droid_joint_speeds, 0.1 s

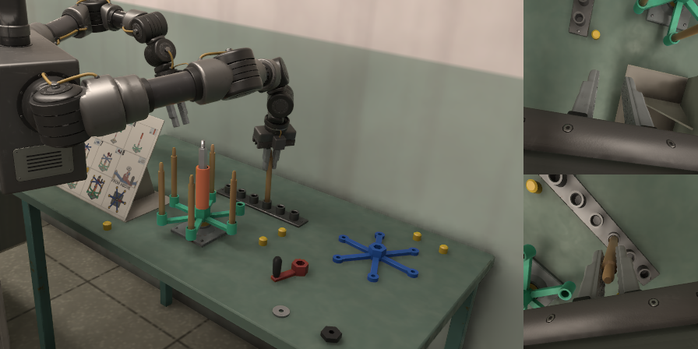R joints 100 6 -118 54 -61 29 -113, 678 -105 147, 5 20 -98, 98 -22 0, 15. L joints 105 36 -98 115 -62 8 -80, 511 130 227, 13 -39 -91, -95 -30 0, 29. Torso joints 715. Base. Camera -204 -1303 766, 53 75 -40, 83 -56 6

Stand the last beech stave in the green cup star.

[0.25, 0.24, 0.19, 0.48, -0.17, -0.09, 0.16, 1.00, 0.00, -0.01, 0.00, -0.01, 0.00, 0.00, 0.00, 0.74, 0.000, 0.000, 0.000, 0.00]
